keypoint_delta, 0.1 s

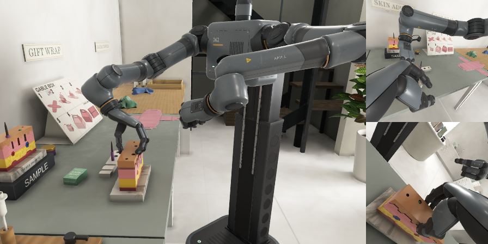R -166 342 780, 1 97 -26, 100 -1 1, 44, tips 17 15 124, 26 76 125, 6 76 125, -15 72 121. L 40 247 791, 12 70 71, 99 0 -16, 7, tips 17 -30 124, 25 -63 125, 6 -43 75, -13 -40 66. Base. Camera 471, 0 30 95, 100 -1 0

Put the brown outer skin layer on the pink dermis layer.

R500503500514500500485501499t502527494i499484497m500490498r500497499 L500500500496500501504500500t499500499i500500500m500500500r500500500 B500500500
